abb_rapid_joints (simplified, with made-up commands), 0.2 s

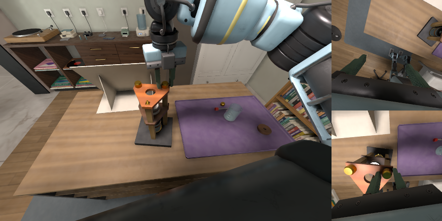R joints 134 26 -86 93 -75 100 -112, 505 -99 272, 0 0 -100, 1 -100 0, 34. L joints 156 64 -81 121 -52 115 -113, 330 300 383, 0 0 -100, 0 -100 0, 110. Torso joints 385. Base. Camera 197 -20 504, 62 -17 -76, -26 -97 0
T_ROB_R: MoveAbsJ [134.2,25.7,-86.3,92.9,-75.5,99.8,-111.5], v10, fine, tool0;
T_ROB_R: g_MoveTo 33.7;
T_ROB_L: MoveAbsJ [155.5,64.2,-81.3,120.9,-51.6,115.3,-113.0], v10, fine, tool0;
T_ROB_L: g_MoveTo 110.0;
Set_torso [384.9];
Set_base [0.0,0.0,0.0];

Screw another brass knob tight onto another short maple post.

T_ROB_R: MoveAbsJ [132.7,25.7,-84.3,92.9,-76.7,101.1,-130.6], v40, fine, tool0;
T_ROB_R: g_MoveTo 15.7;
